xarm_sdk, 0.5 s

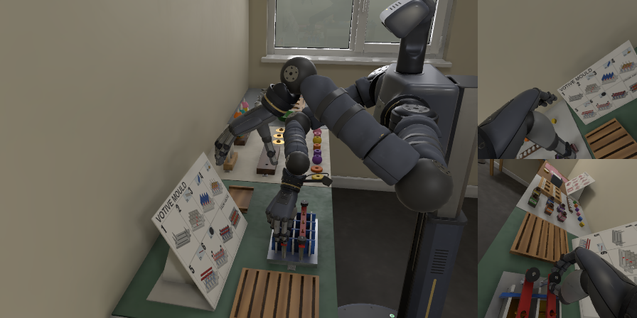R 369 203 90, -1 1 -100, 36 93 0, 17, tips 15 32 124, 24 64 125, 7 64 125, -10 43 56, -22 42 51. L 450 400 426, 0 0 -100, -100 0 0, 96, tips 15 12 123, 21 -106 124, 4 -106 125, -13 -107 122, -28 -104 102. Base. Camera 319 1250 813, 16 -90 -41, -98 -17 -1
right.set_servo_cartesian([369.2, 203.0, 89.8, 179.7, -0.4, 158.6])
right.set_gripper_position(147)
right.move_thumb(14.7, 32.0, 123.7)
right.move_index(23.7, 63.6, 125.0)
right.move_middle(6.7, 63.5, 125.0)
right.move_ring(-10.2, 42.8, 56.1)
right.move_little(-21.9, 41.7, 50.6)
left.set_servo_cartesian([450.4, 400.1, 425.9, 180.0, -0.1, -90.0])
left.set_gripper_position(850)
left.move_thumb(15.1, 12.0, 123.1)
left.move_index(21.1, -105.7, 124.2)
left.move_middle(4.0, -106.2, 125.3)
left.move_ring(-12.5, -106.9, 121.5)
left.move_little(-28.1, -104.4, 102.2)
base.move(0.0, 0.0, 0.0)

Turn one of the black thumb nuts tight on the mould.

right.set_servo_cartesian([365.3, 203.1, 90.6, 179.9, 0.0, 140.1])
right.set_gripper_position(14)
right.move_thumb(19.1, 65.5, 108.6)
right.move_index(20.7, 44.2, 117.4)
right.move_middle(4.8, 45.4, 116.8)
right.move_ring(-10.3, 43.1, 56.0)
right.move_little(-21.4, 41.3, 50.8)
left.set_servo_cartesian([449.6, 399.5, 426.4, 180.0, -0.1, -90.0])
base.move(-0.2, 0.0, 0.0)
